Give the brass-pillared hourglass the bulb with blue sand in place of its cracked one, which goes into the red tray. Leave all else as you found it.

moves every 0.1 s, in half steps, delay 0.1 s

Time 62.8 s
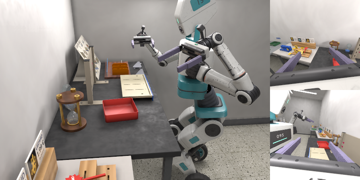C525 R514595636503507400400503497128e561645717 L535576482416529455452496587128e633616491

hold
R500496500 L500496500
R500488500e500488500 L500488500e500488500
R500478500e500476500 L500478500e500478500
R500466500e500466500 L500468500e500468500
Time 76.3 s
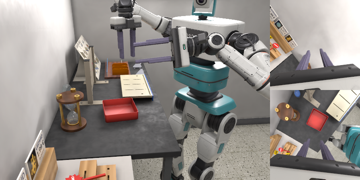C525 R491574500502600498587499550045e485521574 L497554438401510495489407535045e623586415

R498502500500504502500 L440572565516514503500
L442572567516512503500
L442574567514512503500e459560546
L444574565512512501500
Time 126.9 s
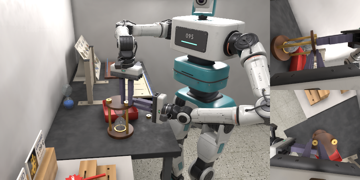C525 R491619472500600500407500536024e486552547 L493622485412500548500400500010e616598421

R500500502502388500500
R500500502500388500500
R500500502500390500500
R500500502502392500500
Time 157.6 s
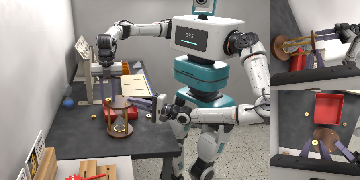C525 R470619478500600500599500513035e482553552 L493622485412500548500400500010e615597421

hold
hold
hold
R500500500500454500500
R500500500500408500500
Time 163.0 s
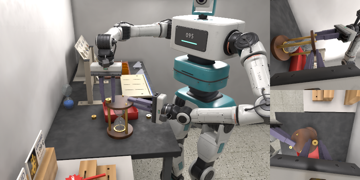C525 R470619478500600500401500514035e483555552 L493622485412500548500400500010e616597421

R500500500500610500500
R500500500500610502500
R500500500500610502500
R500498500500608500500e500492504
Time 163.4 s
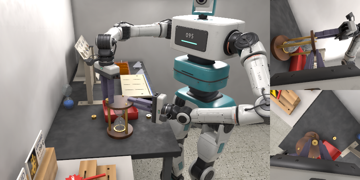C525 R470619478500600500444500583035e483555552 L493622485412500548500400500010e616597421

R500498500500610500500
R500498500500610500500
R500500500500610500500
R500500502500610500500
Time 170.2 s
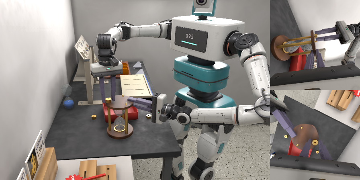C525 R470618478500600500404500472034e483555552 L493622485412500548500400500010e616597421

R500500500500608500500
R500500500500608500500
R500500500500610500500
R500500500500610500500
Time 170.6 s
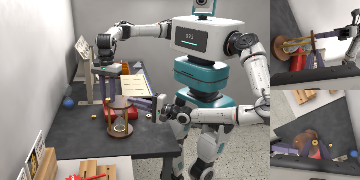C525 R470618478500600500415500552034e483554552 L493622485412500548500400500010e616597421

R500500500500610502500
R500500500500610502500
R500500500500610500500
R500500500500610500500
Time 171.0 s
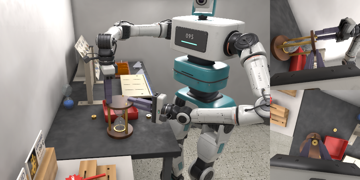C525 R470618478500600500481500598034e483554552 L493622485412500548500400500010e616597421

R500500500500610500500
R502500500500610500500
R500500502500610500500
R500500500500610500500
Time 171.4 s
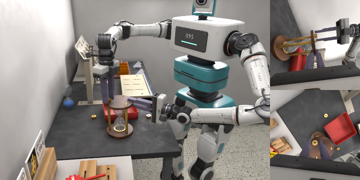C525 R470618478500600500560500580034e482553552 L493622485412500548500400500010e616597421

R500500500500608500500
R502500500500600500500
R500500500500562500500
R500500500500522500500
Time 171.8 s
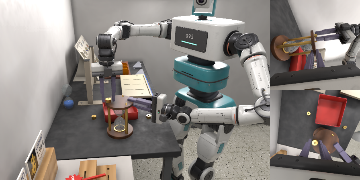C525 R470618478500600500599501517034e482553553 L493622485412500548500400500010e616597421

hold
R500500500500500500466
hold
hold
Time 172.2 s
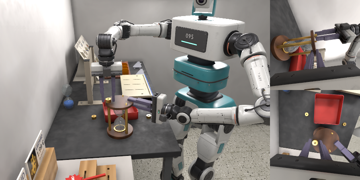C525 R470618478499600500599501512034e482553553 L493622485412500548500400500010e616597421

hold
hold
hold
R500500500500454500500
R500498500500408500500
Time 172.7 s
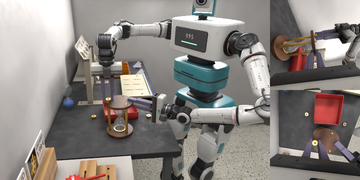C525 R470618478500600500599501517023e482553553 L493622485412500548500400500010e616597421

R502498500500392500500
R502500500500390500500
R502500500500390500500
R500500500500390500500
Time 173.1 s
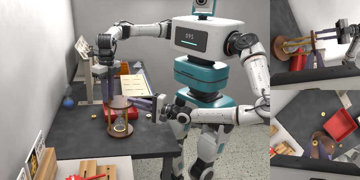C525 R470618478500600499555501583023e482554553 L493622485412500548500400500010e616598421

R500500502500390500500
R500498502500390500500
R500498502500390500500
R500498500500390500500
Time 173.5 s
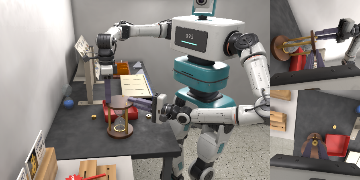C525 R470618478500600500476501597023e482554553 L493622485413500548500400500010e616597421

R500498500500390500500
R500500500500390500500
R500498500500390500500
R500498502500390500500
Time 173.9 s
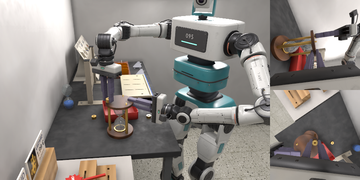C525 R470618478500600500412500547023e482554552 L493622485413500549500400500010e615597420

R500498502500390500500
R500498502500390500500
R500500500500390500500
R500500500500390500500
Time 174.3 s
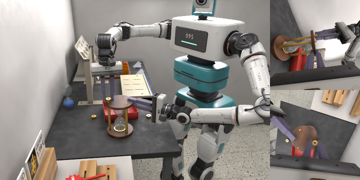C525 R470618478500600500406500466023e482555552 L493622485413500549500400500010e615597420

R498500500500390500500
R500500500500390500500
R500498500500390500500
R500498500500390500500
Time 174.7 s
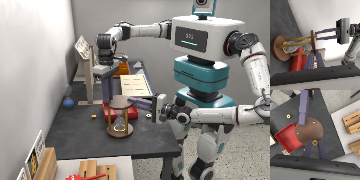C525 R470618478500600500462500408023e483555552 L493622485413500548500400500010e615597420

R500500500500390500500
R500500500500390500500
R500500500500390500500
R500500500500392500500
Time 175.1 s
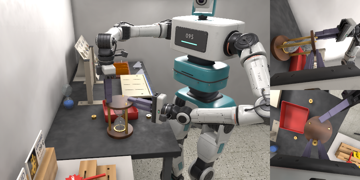C525 R470618478500600500543500410023e482555552 L493622485412500548500400500010e615597421

R500500500500394500500
R500500500500402500500
R500500500500440500500
R500498500500480500500
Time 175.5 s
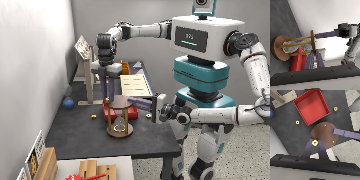C525 R470618478500600500593500462023e482555552 L493622485412500548500400500010e616597421

hold
hold
hold
R500496500
R500494500
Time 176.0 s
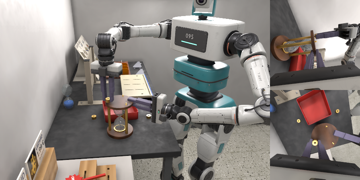C525 R470618478500600500594500466023e482555552 L493622485412500548500400500010e616597421

R500492498
R500492498
hold
hold
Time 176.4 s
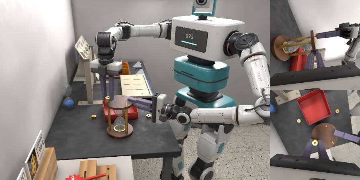C525 R470617478500600500594500465023e483554552 L493622485412500548500400500010e616597421

R500498500
hold
R500498500
R500488500
R498476502500506500500
R487474511500530500500
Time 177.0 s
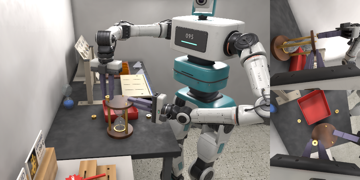C525 R470615478500600500594500465023e483554552 L493622485412500548500400500010e616597421

R473480524500558500500
R462490532500584500500
R456496537500598500500
R452500539500604500500
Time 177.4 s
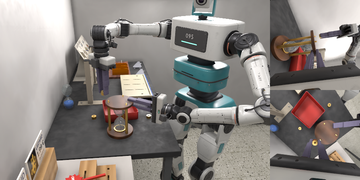C525 R463611484500600500565500424023e481552555 L493622485412500548500400500010e616597421

R452500537500604500500
R454502537500604500500
R458506534502606500500
R464518528500606500500
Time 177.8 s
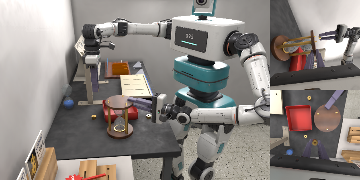C525 R453611492500600500492500400023e479552562 L493622485412500548500400500010e616597421

R473532522500606502500
R483548515500604502500
R490562507500604500500
R494568502500606500500e498526502
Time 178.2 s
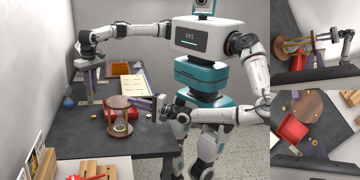C525 R448620496500600500423500437023e477555565 L493622485412500548500400500010e616597421

R496570500500606500500e500524498
R498570500500606500500e502530500
R498572502500606500500
R496572502500606502500
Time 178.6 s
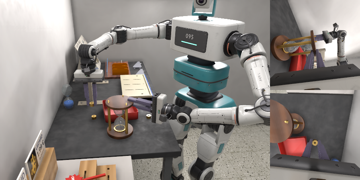C525 R447635496501600500401501512023e477562565 L493622485412500548500400500010e616598421

R496572502500602502500
R498568500498588502500
R498566500498570500500
R498556500500542500500
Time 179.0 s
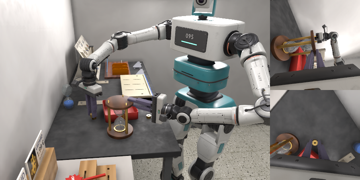C525 R446651497500600500433500574023e479569564 L493622485412500548500400500010e616597421

R500542500
R500528500
R500520500500500500515
hold
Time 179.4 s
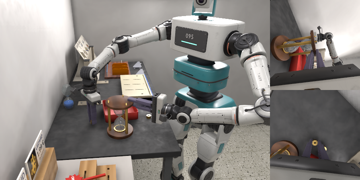C525 R446660497500600500442500582023e480575562 L493622485412500548500400500010e616598421

hold
hold
hold
R500500500
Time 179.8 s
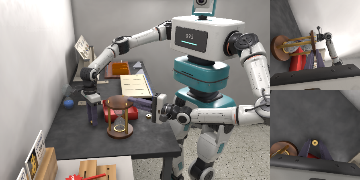C525 R446661497500600500442500582038e481575561 L493622485412500548500400500010e616598421

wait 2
R500488500 L498492500
R500472500 L496486502500502500500
R500450500498498502500 L498478502
R502432500498494502536 L500470502
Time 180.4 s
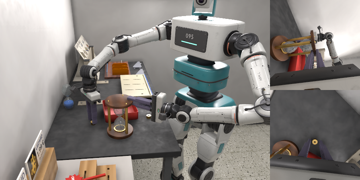C525 R446657497500600500442500582038e480574562 L492620485413500549500400500010e615597420

R500422498494486504500 L500466500
R500422496488476507500 L500462496
R500428496486470509500 L495456480
R500434494486468509500 L490454461
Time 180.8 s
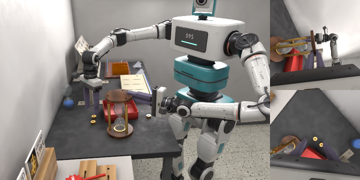C525 R446640496496600493432502573074e477566569 L492612484413500549500400500010e616595419

R500436492486468509500 L484472431
R500434494486470509500 L477488407
R502434496486470509500 L474494397
R504434494486468509500 L474496397
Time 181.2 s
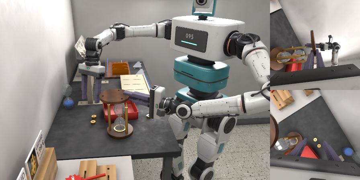C525 R446625495491598481416503554074e475560578 L488607468413500549500400500010e613580413

R513438489486468509500 L477496403500498500500
R529444484486472509500 L479496415
R555460477490480507500 L485496441
R578478468494486504500 L490496464
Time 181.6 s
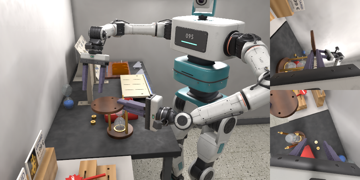C525 R451612492490595469406501534074e474557586 L483606448413500549500400500010e609571412

R592496465 L495500482
R594506465 L500500494
R588510469e502494470
R579510474e504490466
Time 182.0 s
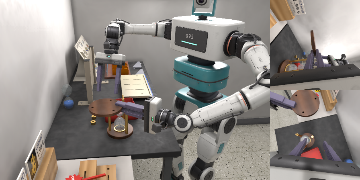C525 R470612484489594467405500530074e474556582 L482606445413500549500400500010e607570412

R557506479e503498476
R535504486e501504486
R516502495e502498492
Re500500500
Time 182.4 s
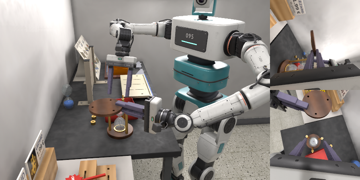C525 R481613481490594467405500530074e475555577 L482606445413500549500400500010e607569412

hold
hold
hold
hold
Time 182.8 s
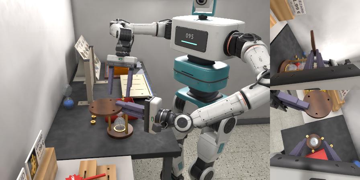C525 R481613481490594467405500530074e475555576 L482606445413500549500400500010e607569412

hold
R500510500
R500526500
R502550498
R502568498
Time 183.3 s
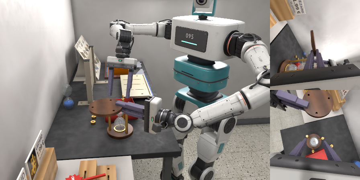C525 R481616481490594468405500530074e475556576 L483606445413500549500400500010e607569412

R502570500
R500562500
R500546500
R500530500
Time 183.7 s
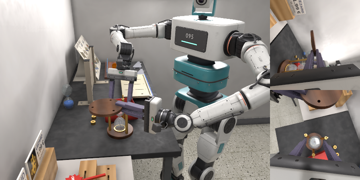C525 R482630480490594468405500530074e475563576 L482606445413500549500400500010e607569412

R500514500
hold
hold
R500500500500498500481
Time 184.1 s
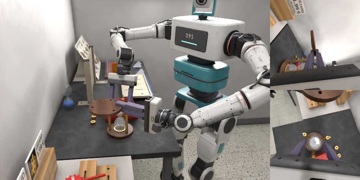C525 R482634480490594467405500530074e475565576 L482606445413500549500400500010e607569412

hold
hold
hold
hold
